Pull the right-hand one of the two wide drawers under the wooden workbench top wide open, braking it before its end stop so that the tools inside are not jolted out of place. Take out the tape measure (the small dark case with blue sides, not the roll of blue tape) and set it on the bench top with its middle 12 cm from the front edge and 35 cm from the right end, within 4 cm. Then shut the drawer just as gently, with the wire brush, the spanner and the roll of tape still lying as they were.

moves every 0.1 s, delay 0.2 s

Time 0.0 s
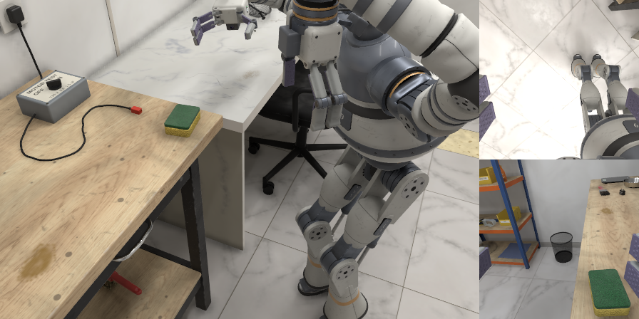C540 R485618503482516403403513521120e534635608 L525600403500600500464500593120e580576382

hold
L496507499502499501500
L489517498505498503460
L480531496509496506460
L473541494513494508460e502528478
L468549493515493510500e500538473
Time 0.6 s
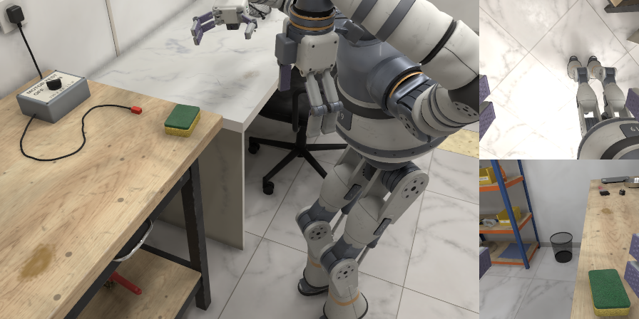C540 R485618503482516403403513521120e534635608 L523604403498600504462496593120e580577381

L466552493516493511460e501541474
L465552493516493511465e504539478
L465553493516492511500e504536482
L465552493516492511500e505536484
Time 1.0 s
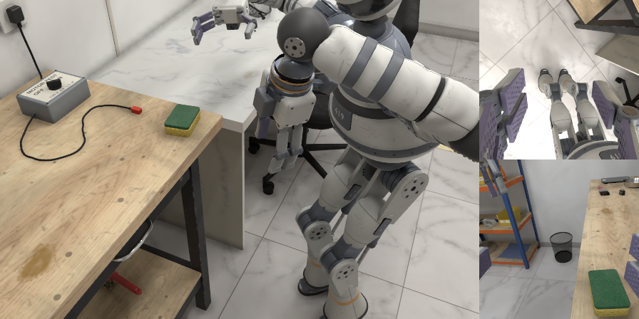C540 R485618503482516403403513521120e534635608 L511622400485596522457474586060e580589372

L466552493516492512500e504530488
L465554492516492512500e502529490
L465553492516492512500e500528491
L465552492516492512500e495530494
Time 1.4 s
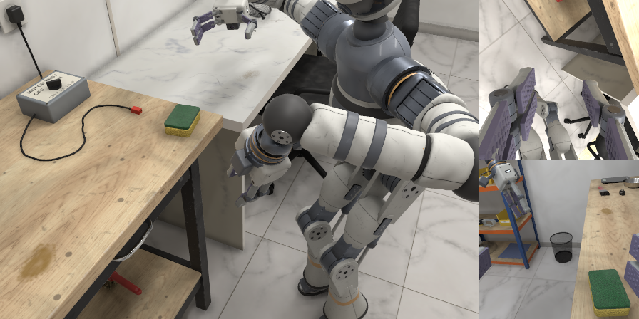C540 R485618503482516403403513521120e534635608 L498642398469587539454451574046e581602366

L465552492516492511500e491534495
L465552491515492511500e488535497
L465554492514492510500
L464551494514492511500
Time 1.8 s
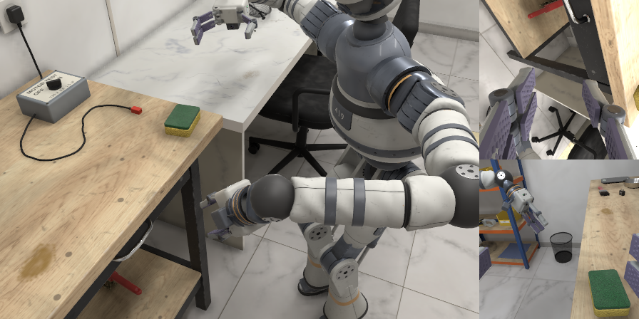C540 R485618503482516403403513521120e534635608 L486659395456574550456433559046e579613364

L461549498515492511500
L460543504515492511500
L460535510516491511500
L459526518516491512500
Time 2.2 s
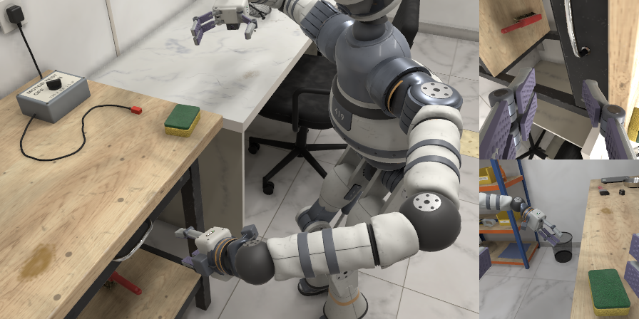C540 R485618503481516403403513521120e534636608 L472679393442557559461418541046e570627365

L457518525516491511500
L458514530512493509500
L463511529508495506460
L470509524504497504460
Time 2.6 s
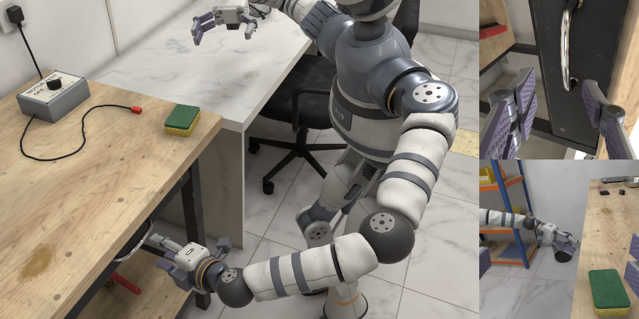C540 R485618503482517403403513521120e534636608 L455690400429533562471406517046e559644372

L476507519502498502460
L484505513
L492502507500499500465
hold
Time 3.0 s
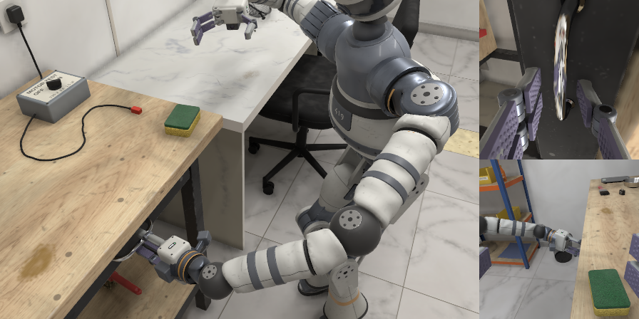C540 R485618503482516403403513521120e533635608 L444694409426526561475404511024e550652381

hold
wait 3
L502501500
L507501498
L514501494
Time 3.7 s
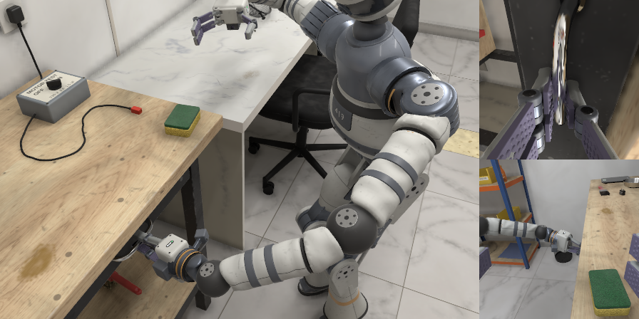C540 R485618503482516403403513521120e534636608 L444694409425526561475404510010e548652383

L524501490
L536501484
L547501479
L554501476
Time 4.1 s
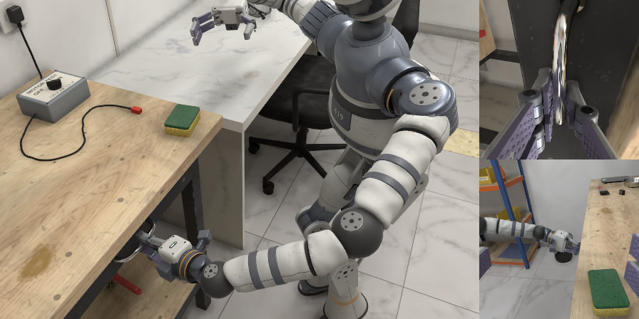C540 R485618503482516403403513520120e534636608 L446694408425526561475404510010e552652380

L558501474
L560501473
L561501473
L561501473
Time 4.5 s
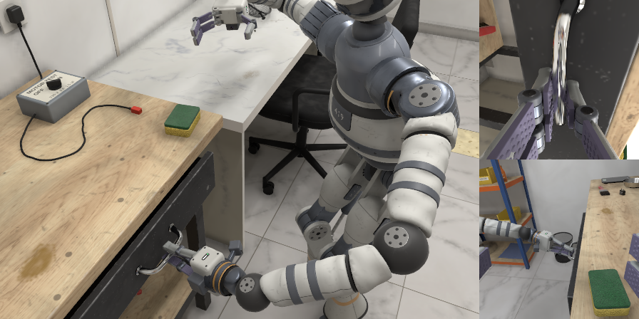C540 R485618503482516403403513520120e533636608 L464694400424526560475404510010e569650370

L561501473
L561501473
L560501474
L559501474
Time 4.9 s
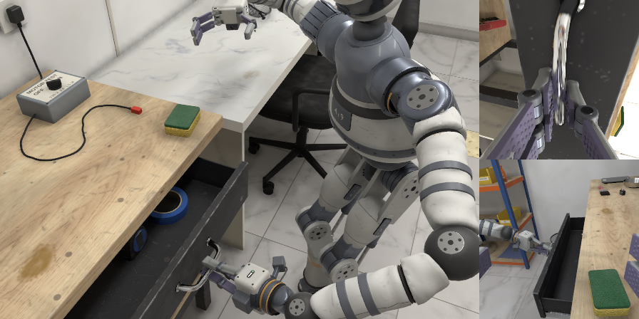C540 R485618503482516403403513520120e533636608 L486694390424526560475404510010e588645365

L557501475
L551501478
L543501481
L531501487
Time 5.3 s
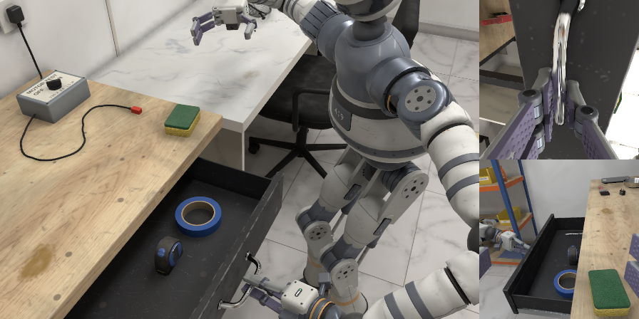C540 R485618503482516403403513520120e533636608 L508694381424526560475404510010e602638364

L521501492
L512501496
hold
hold
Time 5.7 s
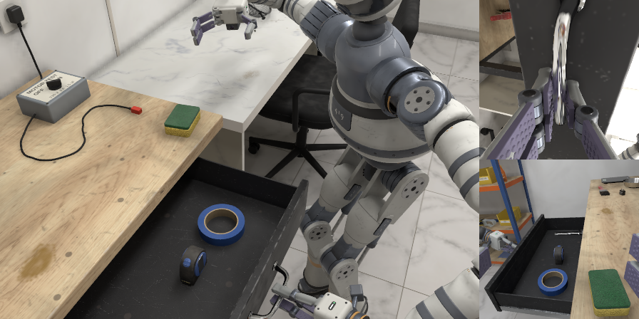C540 R485618503482516403403513520120e534636608 L519694376425526560475404510010e608634364

R500501498
R500506490502501500500
R500512478505501499500
R499519465508502499500
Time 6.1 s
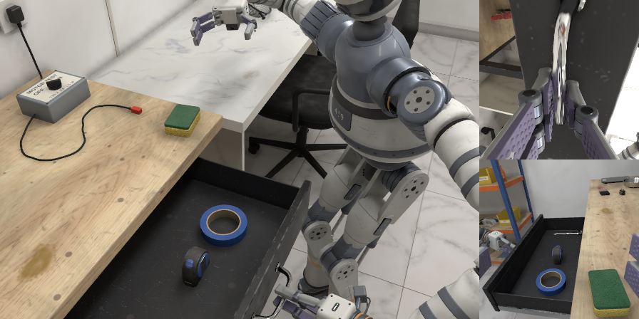C540 R485618502482516403403513521120e533635608 L521694375425526560475404510010e608634364

R499525455510502499500
R498528449511502499500
R500530445512502498500
R501530445512502499500
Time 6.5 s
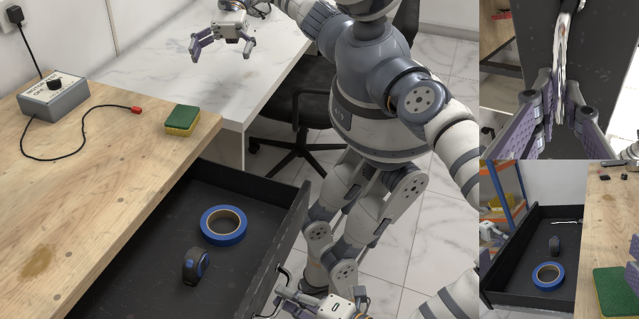C540 R484626489480527406404512524120e524627605 L521694375425526560475404510010e608634365

R501529446511502499460
R500529446511503499460
R499528445511503499460
R499529445511503499500
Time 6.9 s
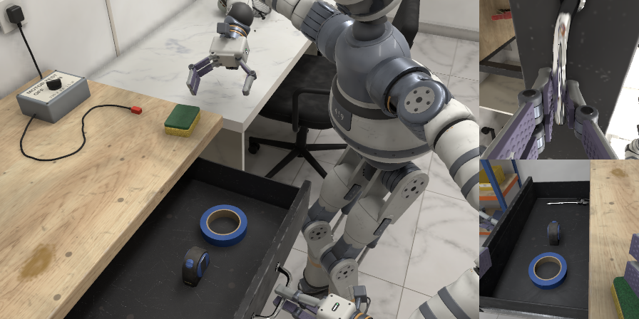C540 R485636471480540411404510526120e502611590 L521694375425526560475404510010e608634365

R499528446510502499460e467495428
R500529446510502499472e474500427
R499529445509502499500
R499531446509502499500
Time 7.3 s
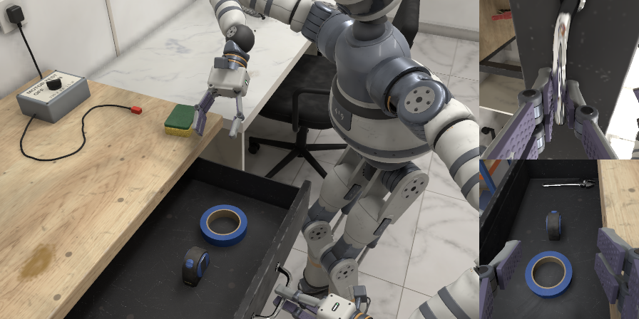C540 R484649448478554419405507531069e486606563 L521694375425526560475404510010e608634365

R497532447509502500500
R496534449511503499500
R494536452513503499500
R491539458513503499500
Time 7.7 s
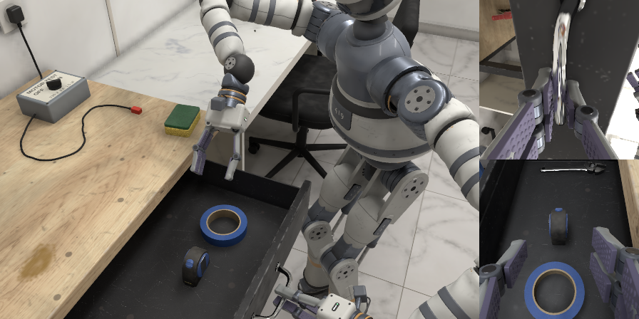C540 R484661427477565427406505533063e481607536 L521694375425526560475404510010e608634365

R489538465511502499500
R490532474507502500500
R492523482
R496512491
